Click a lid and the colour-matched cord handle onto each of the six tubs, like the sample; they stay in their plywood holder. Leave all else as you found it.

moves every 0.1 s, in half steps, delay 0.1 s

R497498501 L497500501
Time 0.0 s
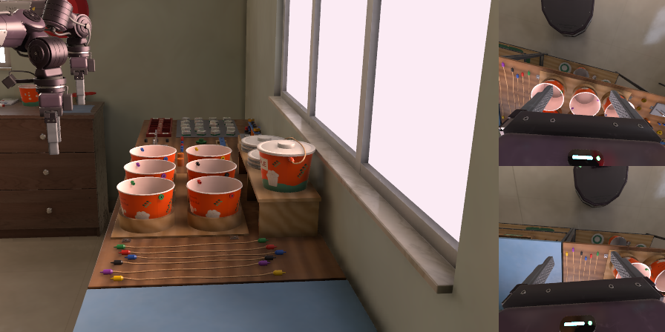C517 R388587569500600500473500596110e337519513 L375577668500600500473500596110e299513677

R497494501 L497494501
R497482501e502482504 L497482501e506484499
R498466499e503464502 L498464499e504466501
R497452501e502454504 L496452499e505456496
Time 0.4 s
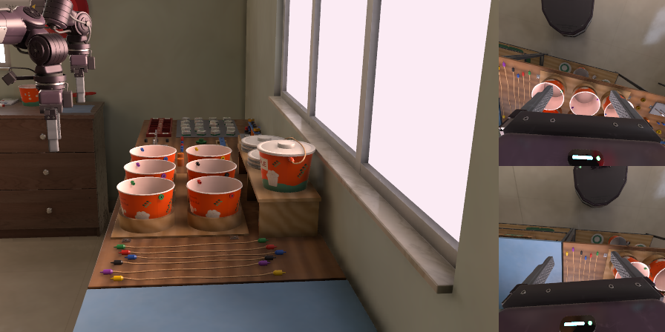C517 R388584569500600500473500596110e337518513 L376574668500600500473500596110e299511677

R496444499e500454507 L496446499e505456489
R497450501e500456507 L497450501e506458492
R497458501e504458505 L497458501e507460497
R498460499e505460503 L497460501e506462499
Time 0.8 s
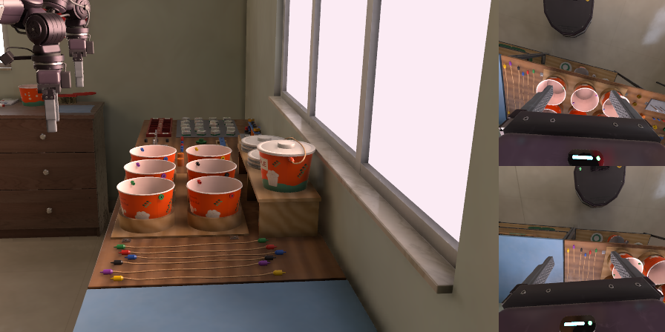C517 R388573569500600500473500596110e336507514 L375563668500600500473500596110e299501675

R498462499e505462503 L498462499e506462499
R497472501e508466498 L498472499e504466508
R497486501e508480498 L497486501e505480511
hold
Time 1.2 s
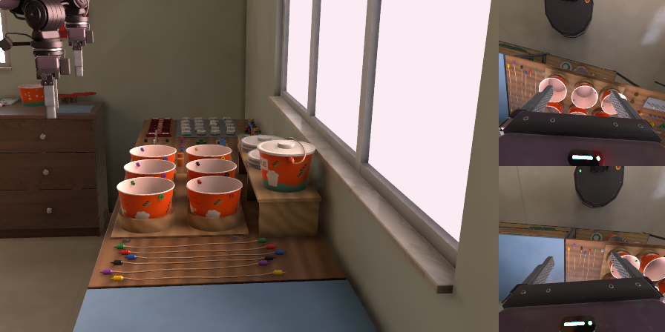C517 R388566569500600500473500596110e336499513 L375556668500600500473500596110e299493676

hold
hold
hold
L512508501501500496500
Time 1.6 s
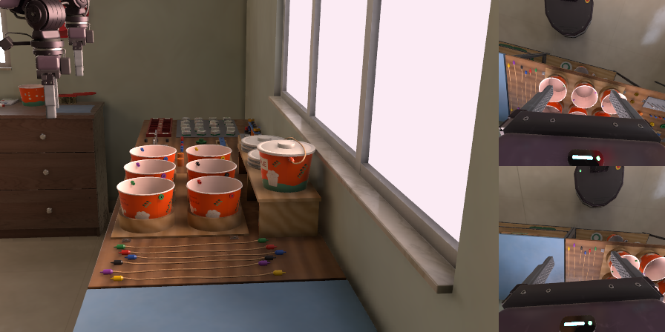C517 R388566569500600500473500596110e337498513 L376556668500600500473500596110e299492677

L529522500503502492460
L550542500503502488460
L569556501504502483460
L577564501504504479500
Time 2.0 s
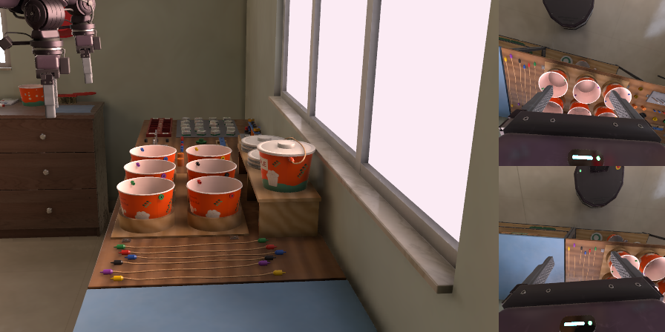C517 R388566569500600500473500596110e337498513 L386564668508600502475500597107e305497682

L579566500506504477461e548542529
L579566500506504477500e555550529
L581566501506504477500e559562530
L581566501503504478500e558566524
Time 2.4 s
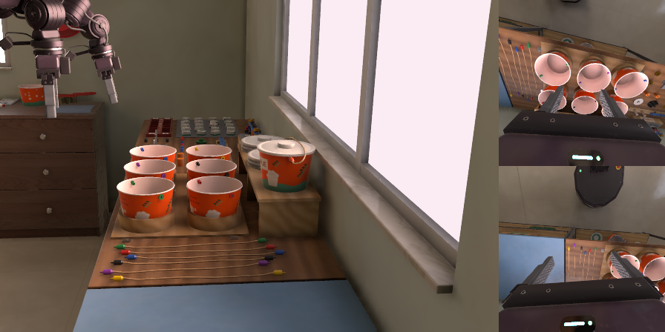C517 R388566569500600500473500596110e337498513 L402578668522597506477499597070e313504687

L583568502503504478500e555566518
L583566502506504477500e550562507
L581566501506504477500e551564503
L580564498506504477500e548562496
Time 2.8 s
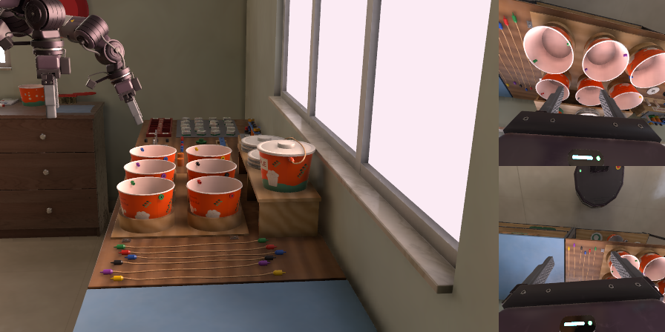C517 R388566569500600500473500596110e337498513 L421593669537593508480500598068e324517691

L579564500503502478500e544556488
L577562501503502478500e541552482
L569556501504504479500
L553542499503504485500
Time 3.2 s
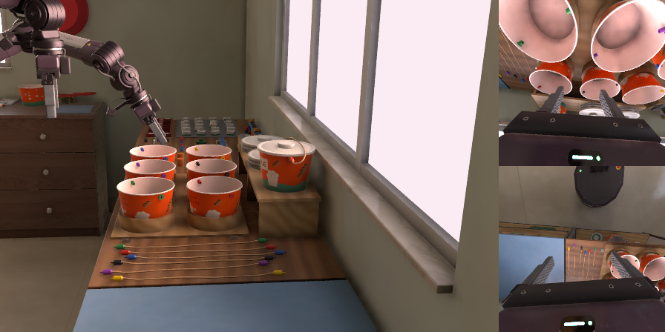C517 R388566569500600500473500596110e337498512 L440609668553585509482500598068e335532688

L535528502502502489500
L516512501
hold
hold
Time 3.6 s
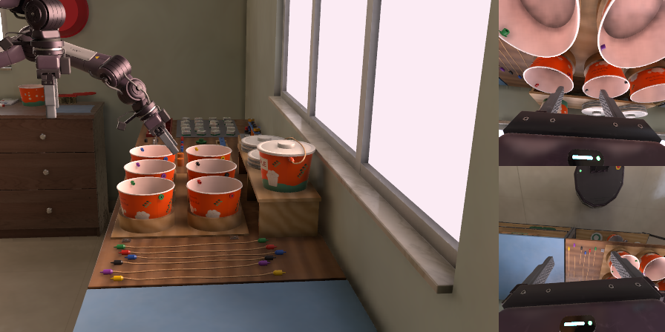C517 R388566569500600500473500596110e337498512 L446613668556582510483500599068e338535686

L497498501
hold
R498498499
R502496494501502498500
R506490487505504496500
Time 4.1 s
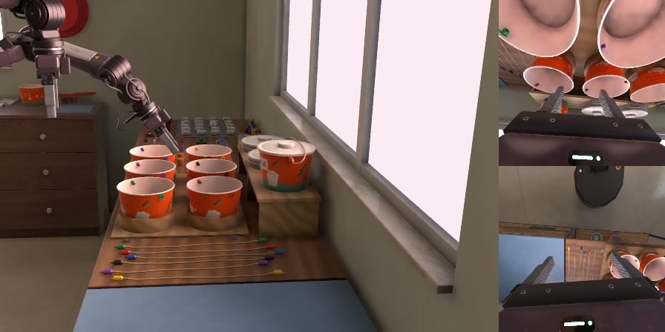C517 R388566569500600500473500596110e337498512 L446613668556582510483500599068e338536686

R512486479508508496500e489504483
R516484472511510495500e484504480
R519482467512510493500e483508474
R522480460514512493500e481512468
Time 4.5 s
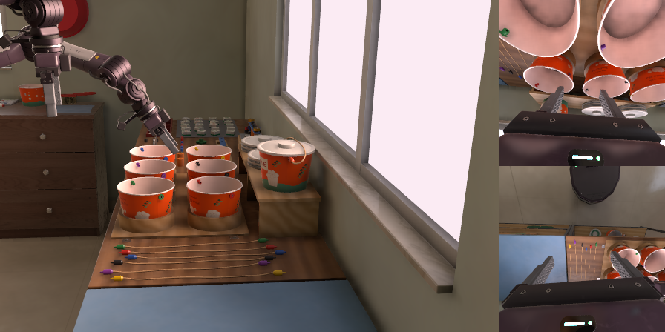C517 R391564565503600506479495598110e334499508 L445613668556582510483500599068e338536686

R524478453517514492500e478516461
R527476448519514489500e474522456
R528478444522516488500e472528452
R526482440526516491500e473534451
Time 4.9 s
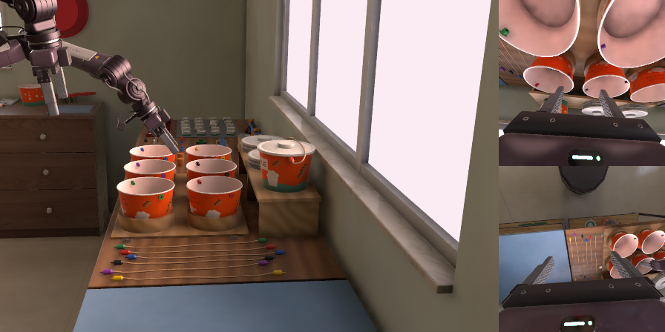C517 R397559554511598518487483598110e327503498 L446613668556582510483500599068e338536686

R527486438527516492500e474542449
R527492438528516490500e476548450
R526498443531514489500e477558448
R526506450533512491500e483566450
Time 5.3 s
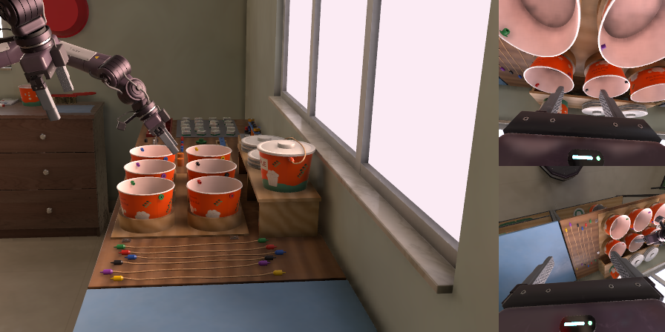C517 R404556541521591536497463593110e320513486 L446613668556582510483500599068e338536686

R528514458534510492500e491572456
R530522469536508493500e498578460
R532528485536504493500e503580466
R535530502536502493500e517584475
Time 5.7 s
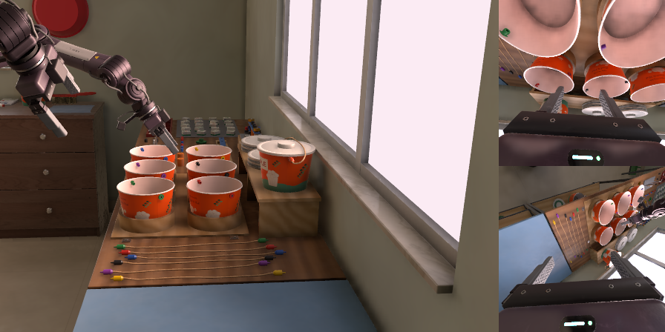C517 R411560531530576558501440580110e317530476 L445613668556582510483500599068e338536686

R537534520533500493500e528586483
R539546538531498497500e542588492
R546566550525500502500e555584501
R550588562516502506500e563582513
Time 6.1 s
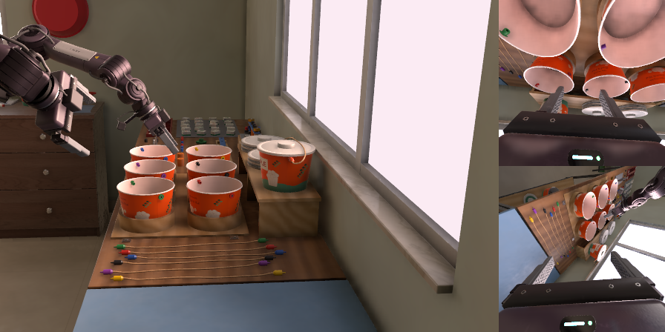C517 R420568534532557575498421561110e323549472 L446613668556582510483500599068e338536686

R546598579508502510500e573576524
R539594600502498511500e581562537
R532582618496494509500e589548550
R522578625489492505500e585538557
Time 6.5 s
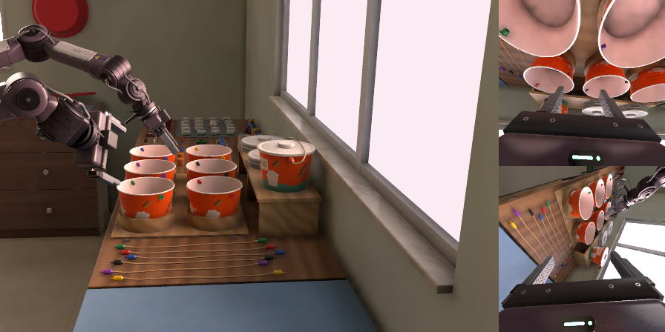C517 R431588551528553580504416554110e338564476 L446613668556582510483500599068e338536686

R514572630484490502500e587526565
R506564629481488499500e583510570
R500554623476486496500e577496575
R497546613472488491500e573484578
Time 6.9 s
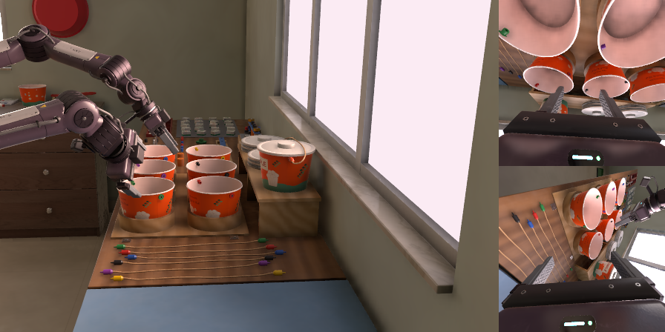C517 R436605580520562576501422563110e356569490 L446613668556582510483500599068e337536686

R496540603470488487500e567474580
R497534587469488484500e558466579
R499526574467488481500e546464579
R503520560467490478500e540458577
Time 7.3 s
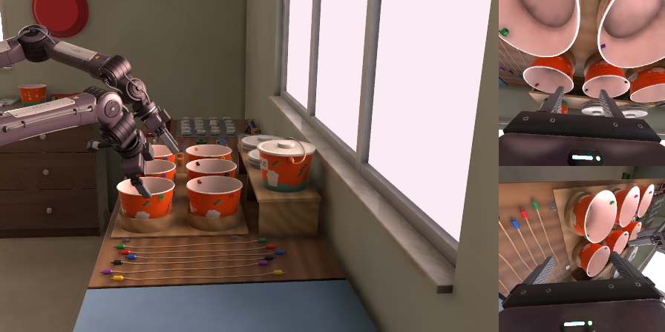C517 R436615603519576563488438578110e369564506 L446613668556582510483500599068e337536686

R508514549468492476500e532456572
R513506538471492476500e524456572
R516498527471494476500e518456567
R519494518473496475500e510456557
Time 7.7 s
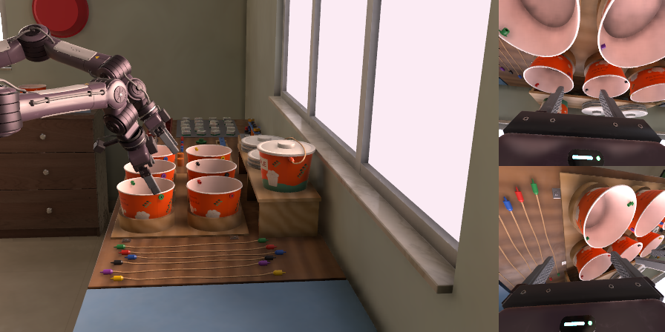C517 R438618614529585545473462589110e376554521 L446613668556582510483500599068e337535686

R521490512478496476500e508464553
R521486509479496477500e504468548
R518484505482498481500e502470544
R516482501485498483500e500474536
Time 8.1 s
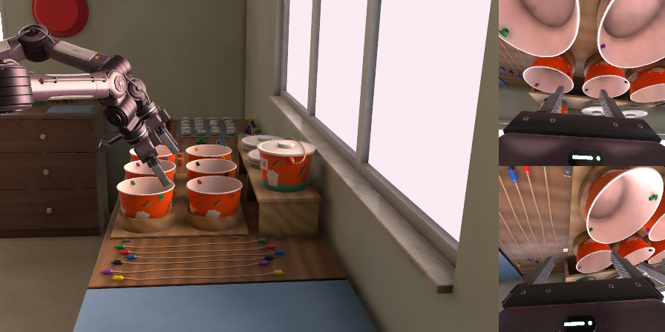C517 R443617617543585530465485593110e378545531 L446613668556582510483500599068e337535686

R514484500488498485500e500482529
R510488499491498489500
R506490499493500493500
hold
